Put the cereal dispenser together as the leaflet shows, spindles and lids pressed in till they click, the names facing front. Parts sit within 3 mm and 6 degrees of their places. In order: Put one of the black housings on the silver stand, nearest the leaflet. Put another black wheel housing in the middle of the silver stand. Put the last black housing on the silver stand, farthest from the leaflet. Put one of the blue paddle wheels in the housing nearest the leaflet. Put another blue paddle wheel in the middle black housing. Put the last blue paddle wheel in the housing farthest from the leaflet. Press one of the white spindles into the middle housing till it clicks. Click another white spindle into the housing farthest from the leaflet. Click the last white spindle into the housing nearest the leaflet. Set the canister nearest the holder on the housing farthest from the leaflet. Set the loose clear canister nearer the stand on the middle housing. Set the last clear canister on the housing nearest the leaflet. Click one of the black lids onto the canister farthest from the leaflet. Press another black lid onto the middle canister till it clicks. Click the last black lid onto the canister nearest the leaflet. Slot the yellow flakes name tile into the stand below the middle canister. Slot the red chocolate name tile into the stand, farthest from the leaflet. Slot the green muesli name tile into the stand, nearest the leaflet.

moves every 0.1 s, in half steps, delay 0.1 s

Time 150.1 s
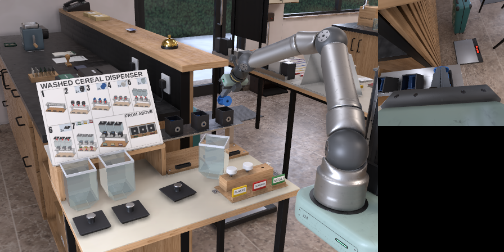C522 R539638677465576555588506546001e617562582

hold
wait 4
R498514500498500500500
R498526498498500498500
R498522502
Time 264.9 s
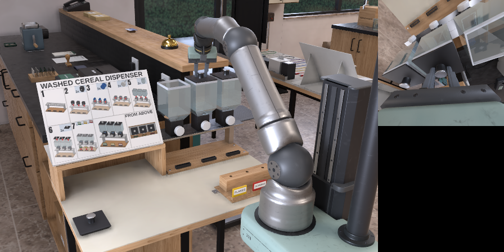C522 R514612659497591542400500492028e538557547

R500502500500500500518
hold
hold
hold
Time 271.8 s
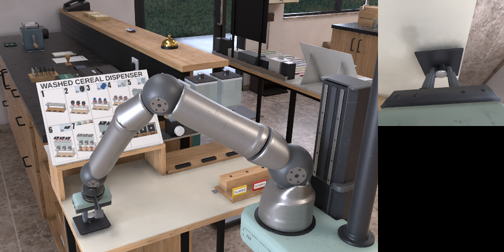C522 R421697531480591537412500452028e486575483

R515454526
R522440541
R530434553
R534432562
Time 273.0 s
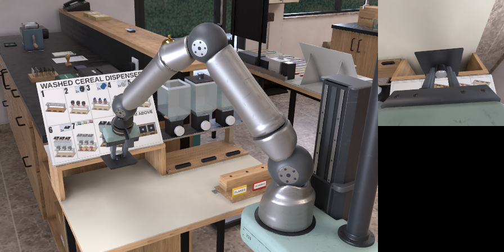C522 R442655567480591537412500452028e513549505

R537430567
R537430567
R537430567
R537430569
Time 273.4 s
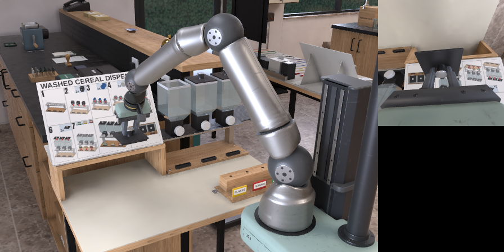C522 R450640582480591537412500452028e523544511

R537432569
R537432567
R537430567
R537430567
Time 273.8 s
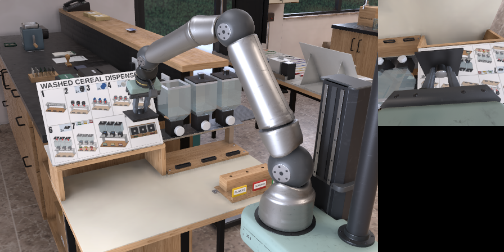C522 R458625597480591537412500452028e531542515

R537432567502500500500
R539436569
R540444572
R542460576
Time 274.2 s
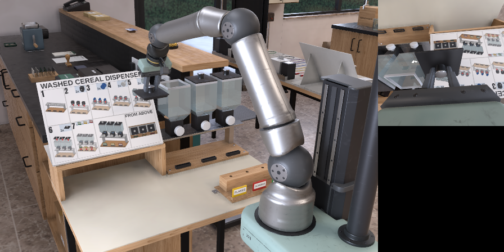C522 R467610612480591537412500452028e535542520

R545476581
R547490587
R549502588
R545506581
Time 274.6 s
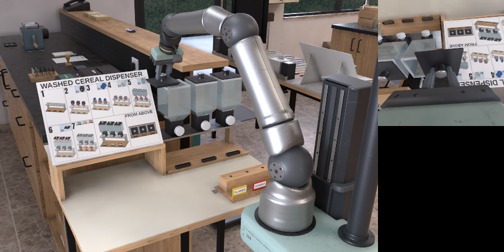C522 R477606630480591537412500452028e536546529

R539506569
R528504551
R518502532
R507500514
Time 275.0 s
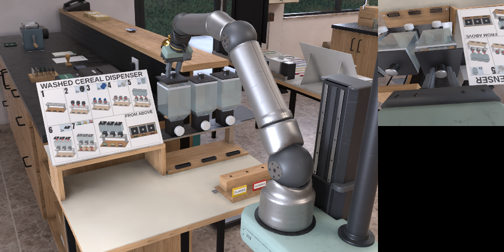C522 R485607643480591537412500452028e537552540

R503500505
hold
hold
hold
R498500500500498500500
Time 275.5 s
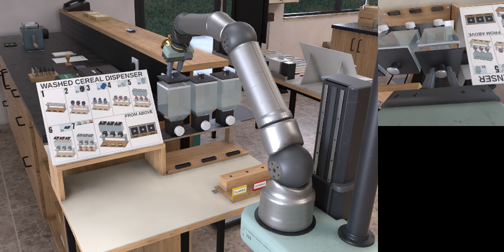C522 R486607644480591537412500452028e537553541

hold
R500500500
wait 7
R500502500
R500506500e508498502
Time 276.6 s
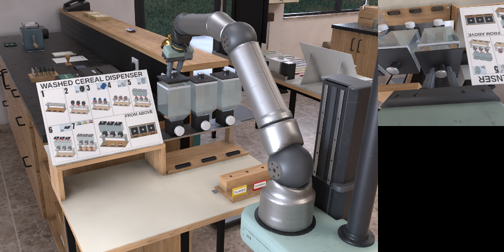C522 R485607644480591537412500452028e537553541

R500512500502500502500e508498502
R502516500e504498499
R502518498
R500518500
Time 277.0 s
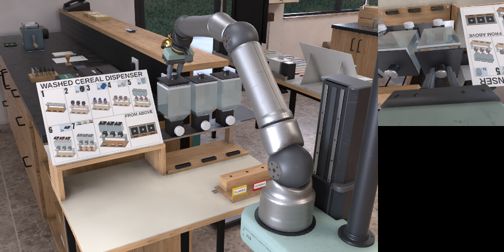C522 R486609644479590538412500452028e538553541

R500520500498500498500
R500520502
R500524502496500499500
R500532502
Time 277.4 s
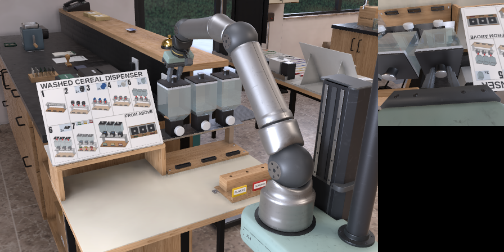C522 R486612644479590538412500452028e538553541

R498534502495500497500
R500536502
hold
hold
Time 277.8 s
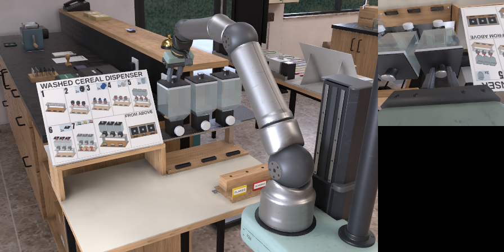C522 R486612644479590538412500452028e537553542

hold
R500534502
R500526500496500497500
R500514500498500500500
R500504500
R500494500500500500500
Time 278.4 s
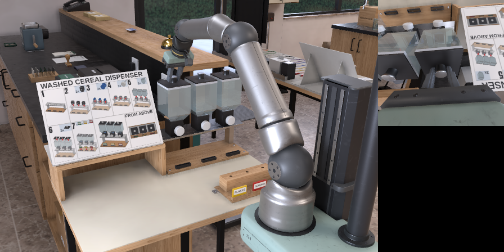C522 R486612644479590538413500452028e538553541

R500492500
hold
R500496500
hold
hold
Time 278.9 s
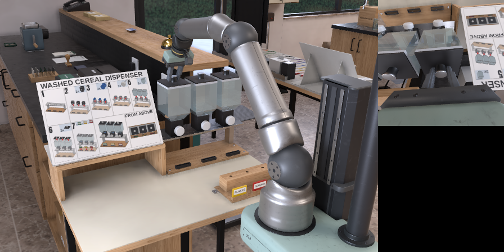C522 R485611644479590538412500452028e538553541

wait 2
R500502500
R500508500
hold
R500502498500500500518
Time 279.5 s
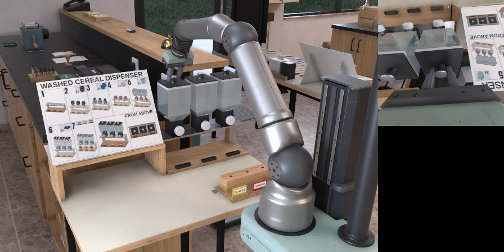C522 R485612644479590538413500452028e538553541

hold
hold
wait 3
R502492498
R503484496
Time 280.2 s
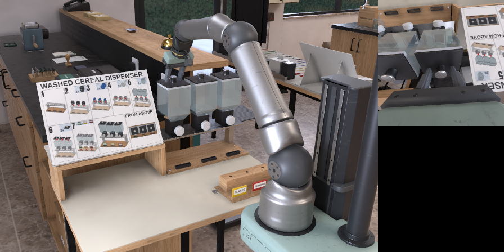C522 R485612644479590538412500452046e538553541

R506474489
R510470480
R519468465
R527472450
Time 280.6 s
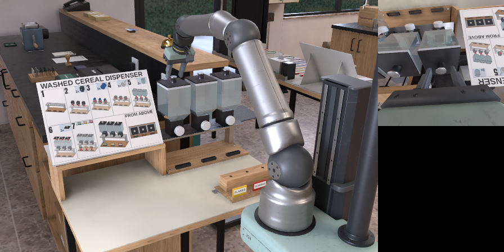C522 R487607642479590538412500452046e539550538

R536482436
R542492427
R543498421
R543500419
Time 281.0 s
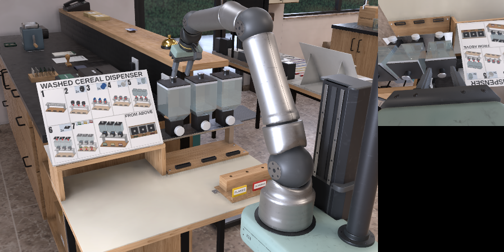C522 R494603629479590538413500452046e546541525

R540500426
R532500441
R523500458
R516500473
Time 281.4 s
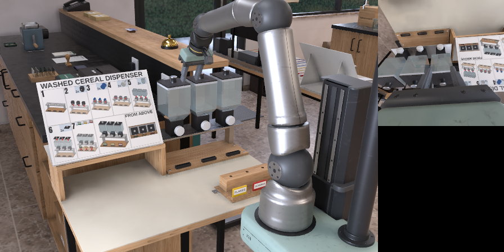C522 R503603613479590538413500452046e554534510

R509500487
hold
hold
hold
R500502500
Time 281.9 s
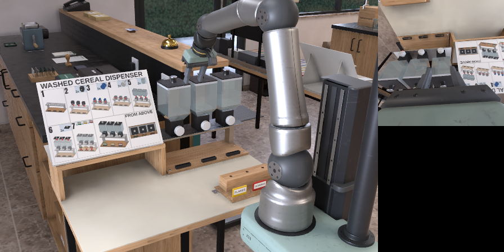C522 R505603609479590538413500452046e556532507

R500510500e502508502
R500520500e502520502
R500528502e502530502
R498536500e500536502
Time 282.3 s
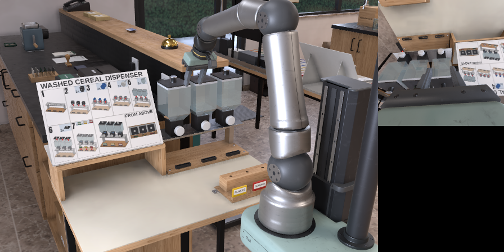C522 R505606609479590538412500452046e556534507

R500544500e500540502
R500552500e500542502
R500548500e500542502
R500544500e500542500
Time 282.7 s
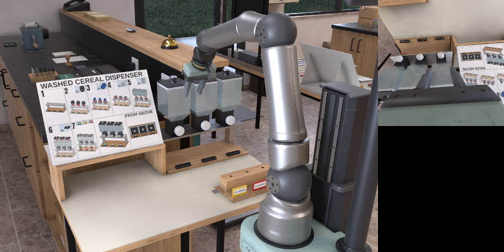C522 R505617609479590538413500452046e556543508

R500540500e500542500
R500542500e500542500
R500542500e500542500
R500540500e500542500
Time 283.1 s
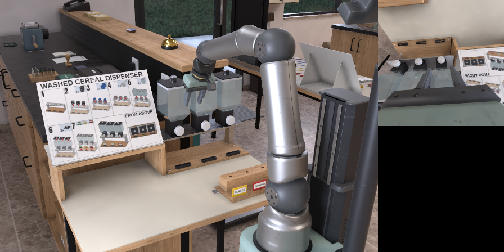C522 R505626609479590538413500452046e556552508

R500540500e500542500
R500542500e500542500
R500540500e500542500
R500540500e500542500
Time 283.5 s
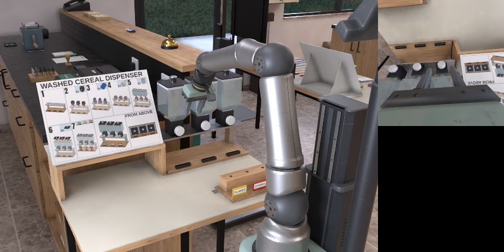C522 R505635609479590538413500452046e556562508

R500542500e500542500
R500544500e500542500
R500542500e500542500
R500540500e500542500
